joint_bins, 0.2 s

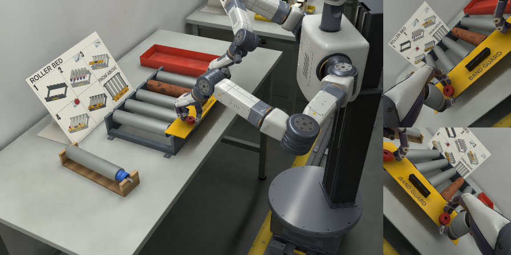R joints 118 14 -103 114 -101 89 -65, 470 9 113, 0 1 -100, 96 -28 0, 37, tips 15 21 124, 24 73 125, 6 72 125, -10 41 62, -22 39 55. L joints 86 54 -72 98 88 -69 3, 594 214 112, 0 1 -100, -76 65 0, 37, tips 15 -21 124, 24 -72 125, 6 -73 125, -10 -41 63, -22 -39 56. Torso joints 570. Base. Camera 629 1476 1032, -2 -80 -60, -100 7 -5

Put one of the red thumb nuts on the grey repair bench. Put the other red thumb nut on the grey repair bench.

127 106 125 100 158 161 187 97 128 128 128 128 128 128 128 128 128 128 128 129 128 129 131 122 115 139 93 174 105 27 96 128 127 128 128 128 128 128 129 128 128 128 129 128 128 129 128 128 128 128
